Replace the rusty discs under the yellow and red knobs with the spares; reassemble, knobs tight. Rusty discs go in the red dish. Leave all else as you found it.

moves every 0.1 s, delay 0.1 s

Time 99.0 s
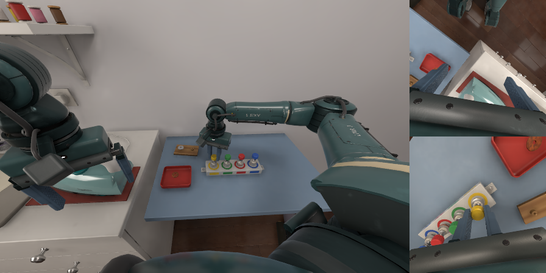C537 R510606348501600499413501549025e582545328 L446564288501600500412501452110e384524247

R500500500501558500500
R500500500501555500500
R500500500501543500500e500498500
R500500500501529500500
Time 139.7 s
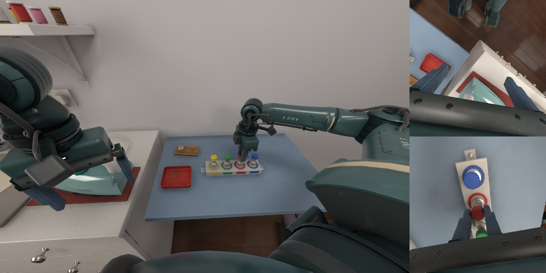C537 R539606349501600499521499402025e603544312 L446565288501600500412501452110e384524247

R500499501500446500500
R500499501500446500500
R500499501500446500500
R500499501500445500500
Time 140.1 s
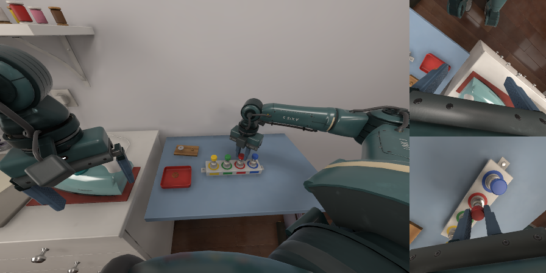C537 R539606349501600499583499445025e603545312 L446565288501600500412501452110e384524247

R500499501500445500500
R500498501500446500500e500496501
R500498501500446500500
R500498501500445500500
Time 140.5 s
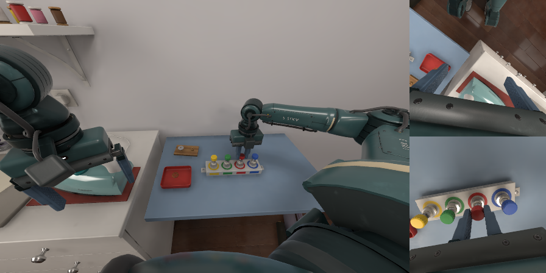C537 R539606349501600499598499520025e603545312 L446565288501600500412501452110e384524247

R499498501500445500500
R499498501499446500500
R499498501499446500500
R499498500499446500500
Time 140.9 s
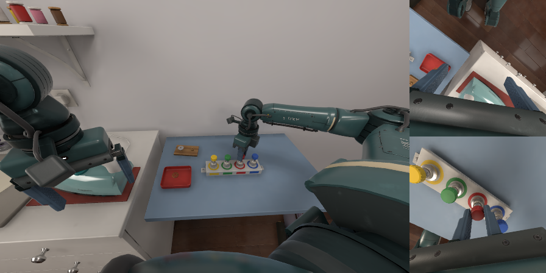C537 R539606349501600500555500583025e603545312 L446565288501600500412501452110e384524247

R499498500500445500500
R499498500499445500500
R499498500499446500500e500498501
R499497500499446500500
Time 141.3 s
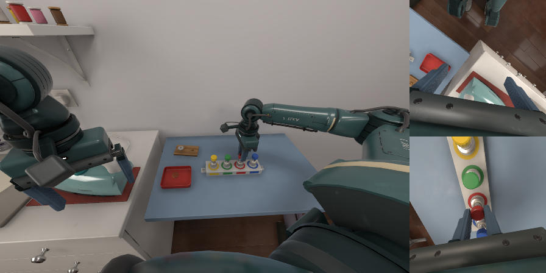C538 R539606349501600500480500598025e603545312 L446565288501600500412501452110e384524247

R499497500499446500500
R499497500500445500500
R499497500500445500500
R500497500499446500500
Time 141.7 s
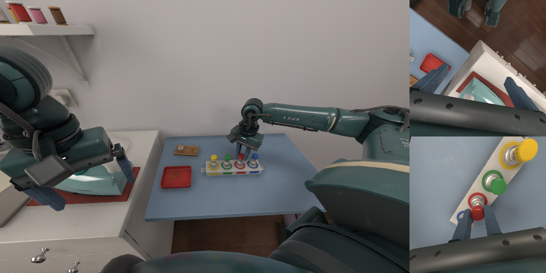C538 R539606349500600500417500556025e604545312 L445565288501600500412501452110e384524247

R500497500500446500500e499496502
R500497500500445499500
R500497500500457499500
R500501500499478500500
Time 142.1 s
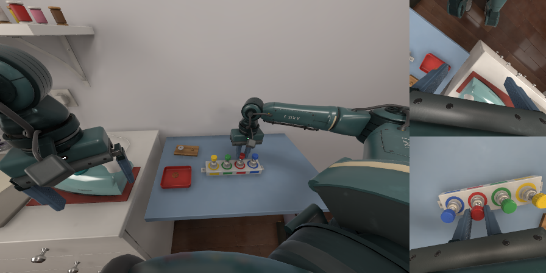C537 R539605349500600500402500481025e604544312 L446565288501600500412501452110e384524247

R500501500
hold
hold
R500493500
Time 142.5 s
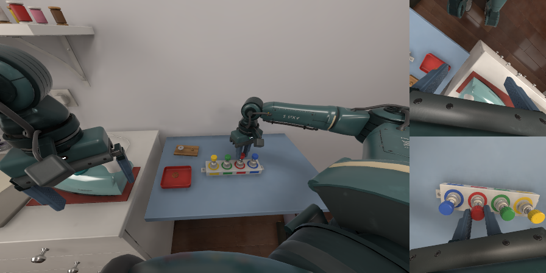C537 R539605349500600499407500462025e603544312 L446565288501600500412501452110e384524247

R501486501
R502484506
R504488513
R507497525
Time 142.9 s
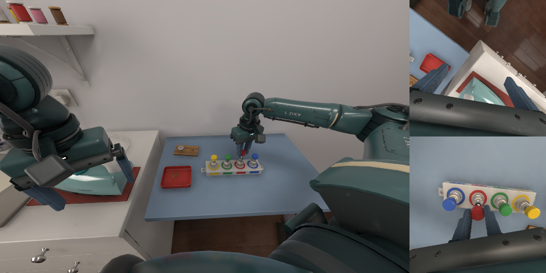C537 R539600350500600499407500462025e603543312 L446565288501600500412501452110e384524247

R510507535
R512515541
R513520543
R512525540
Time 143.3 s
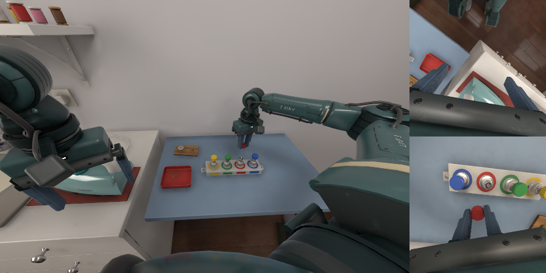C537 R543602363500600498407499462025e600544316 L446565288501600500412501452110e384524247

R510529533
R506532521
R503533510
R501529503
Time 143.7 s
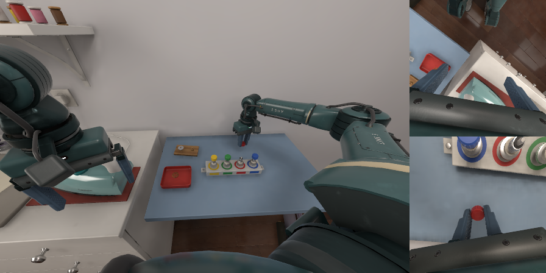C537 R547614377500600498407499462025e594547320 L446565288501600500412501452110e384524247

R500521500
R500513500
R500508500
hold
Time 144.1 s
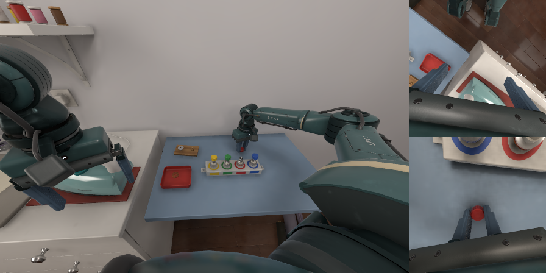C537 R547623377500600499407500462025e593550321 L446565288501600500412501452110e384524247

hold
hold
R500501500
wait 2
R500501500500500500513
hold
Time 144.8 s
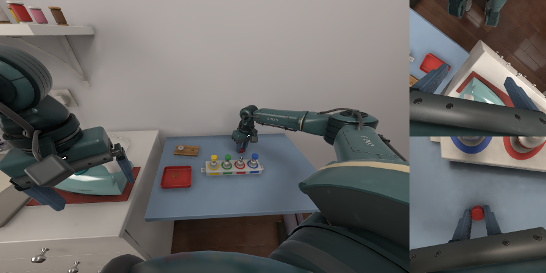C537 R547624378500600499407500462025e593550321 L446565288501600500412501452110e384524247

hold
hold
R500496500
R500489500
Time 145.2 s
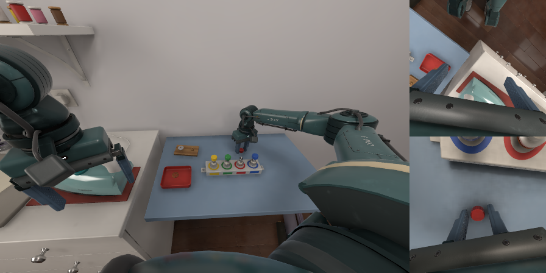C537 R547624377500600499407500462038e593550321 L446565288501600500412501452110e384524247

R500479500
R500470499
R498466493e507487496
R495467482
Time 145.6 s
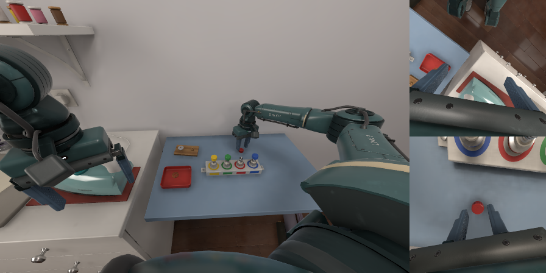C537 R547616377500600499407500462038e594548320 L446565288501600500412501452110e384524247

R492470472
R489474463
R487479459
R487483458
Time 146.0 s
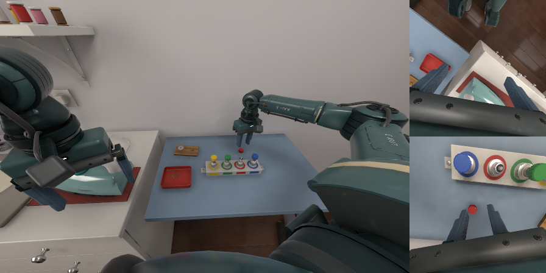C537 R546602367500600500407500463038e601542316 L447563289501600500412501453110e385522248

R489490462
R491499470
R494511481
R498524492
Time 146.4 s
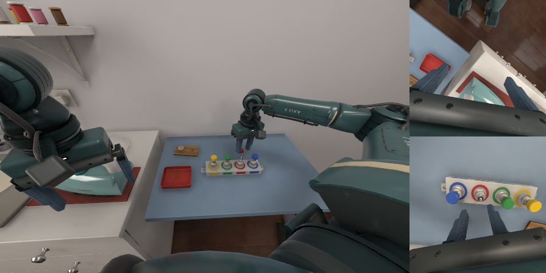C537 R541597352500600500407500463038e605541313 L447563289501600500412501453110e385522248

R500530498
R500530500
R499523500
R500515500
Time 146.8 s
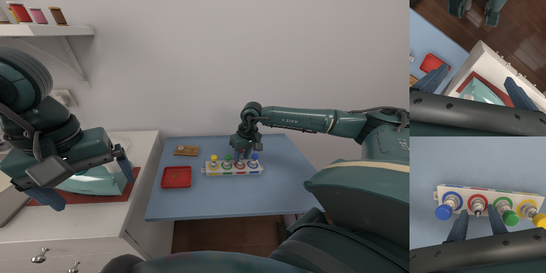C537 R541608349500600499407500463038e605543312 L447563289501600500412501453110e385522248

R500507500
hold
hold
hold
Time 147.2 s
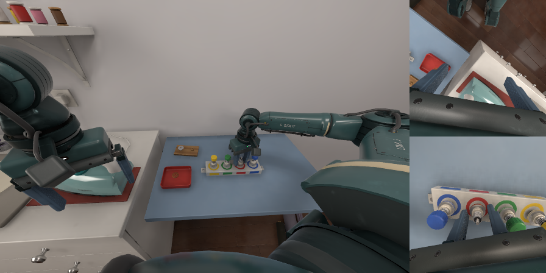C537 R540612349500600499407500463038e604544313 L447563289501600500412501453110e385522248

R500500500500500500484
hold
hold
hold
hold
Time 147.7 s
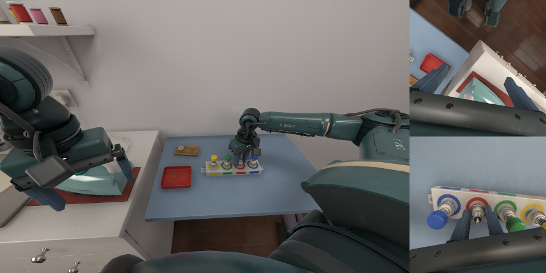C537 R540612349500600499407500463029e604544313 L447563289501600500412501453110e385522248

R500500500500500500492
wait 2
R500494500
R500487500
R500484500
R500485500
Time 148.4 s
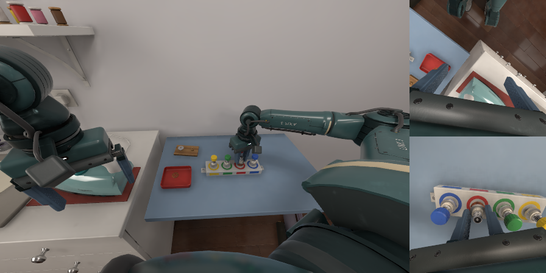C537 R540609349500600499407500463029e605544313 L447563289501600500412501453110e385522248

R500491500
hold
hold
R500492500
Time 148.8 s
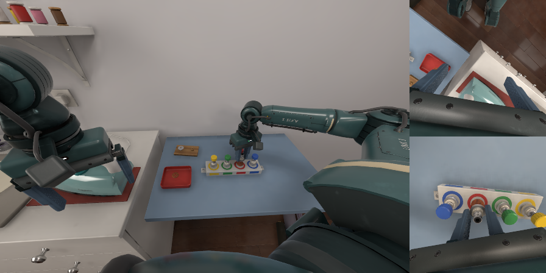C537 R540606349500600499407500463029e605543312 L447563289501600500412501453110e385522248

R500484501
R499478503
R498480506
R493489517
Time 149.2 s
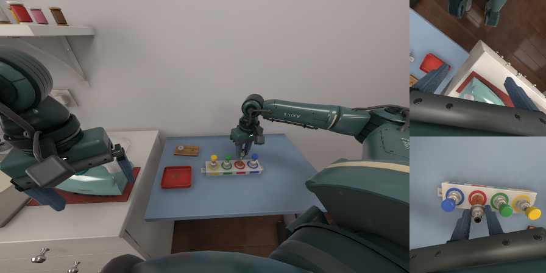C537 R540599350500600499407500463029e605542312 L447563289501600500412501453110e385522248

R488500529e481498519
R484511540
R483517544
R483525542
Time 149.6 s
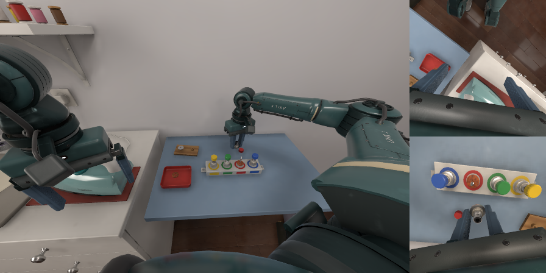C537 R533602363500600498407500462029e596543319 L446564288501600500412501452110e384524247

R485530538
R490535526
R495536513
R499532504
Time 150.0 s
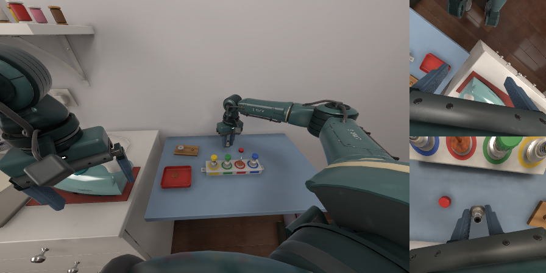C538 R528614376500600498407500462029e584548327 L446564288501600500412501452110e384524247

R500525501
R501516500
R500509500
R500504500
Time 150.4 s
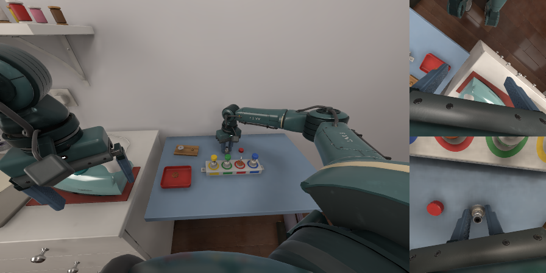C537 R528623377500600499407500463029e582552328 L446564288501600500412501452110e384524247

hold
hold
R500501500
hold
R500502500
hold
hold
R500500500
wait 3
R500500500500500500510
hold
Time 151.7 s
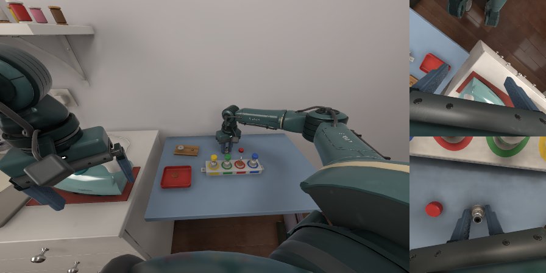C537 R528624377500600499407500462029e582552328 L446564288501600500412501452110e384524247

hold
hold
R500498500
R500491500
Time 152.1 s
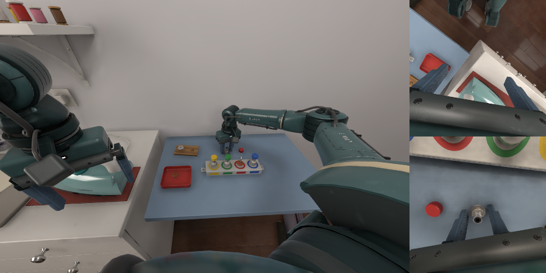C537 R528624377500600499407500462039e582552328 L446564288501600500412501452110e384524247

R500482500
R500472499
R502466495
R506466486
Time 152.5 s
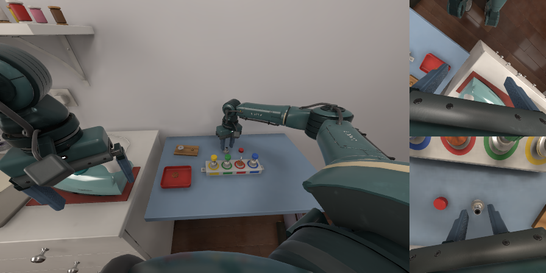C537 R528615376500600499407500462039e583550327 L446564288501600500412501452110e384524247

R510469475
R513474466
R515478461
R516482458
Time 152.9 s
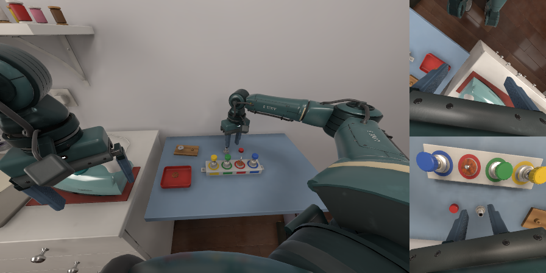C537 R532603365500600500407500462039e591545323 L446564288501600500412501452110e384524247

R516488461
R513497469
R508508479
R504520489
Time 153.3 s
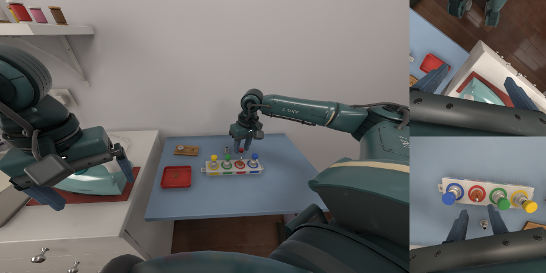C537 R538599351500600500407500462039e602543314 L446564288501600500412501452110e384524247

R501529496
R500532499
R500528500
R500519501
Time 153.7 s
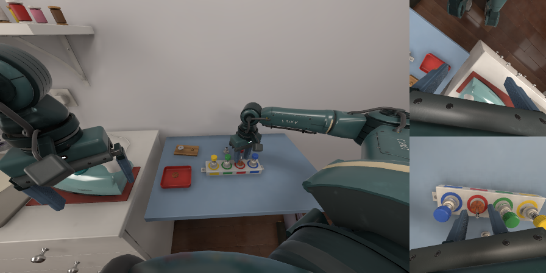C537 R539611349500600499407500462039e603545312 L446564288501600500412501452110e384524247

R500510501
R500504500
hold
hold
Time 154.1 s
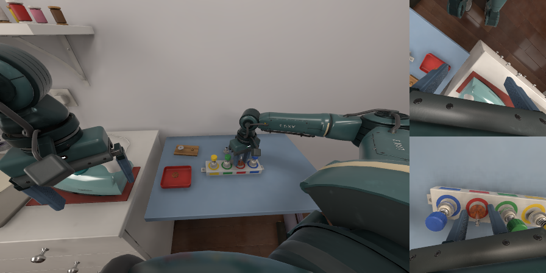C537 R539615349500600499407500462039e603547313 L446564288501600500412501452110e384524247

R500500500500500500484
hold
hold
hold
